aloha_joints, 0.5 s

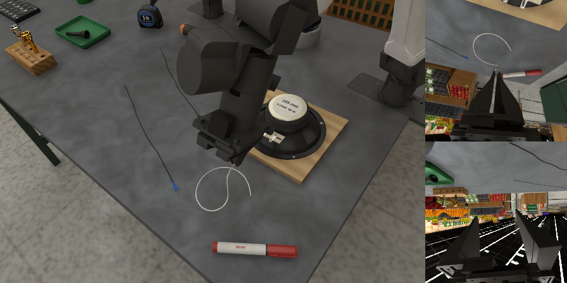R joints -10 -57 147 33 77 -18, 285 -313 144, 85 9 -52, -19 97 -14, 75. L joints 12 19 90 48 96 21, 465 213 90, 40 1 -92, -15 99 -5, 6. Camera 675 442 515, -37 -52 -77, -73 67 -10
[0.216, 0.326, 1.577, 0.835, 1.671, 0.358, 0.08, -0.170, -1.003, 2.563, 0.577, 1.340, -0.313, 1.00]

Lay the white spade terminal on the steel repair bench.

[0.216, 0.398, 1.557, 0.996, 1.640, 0.341, 0.00, -0.170, -1.003, 2.563, 0.577, 1.340, -0.313, 1.00]
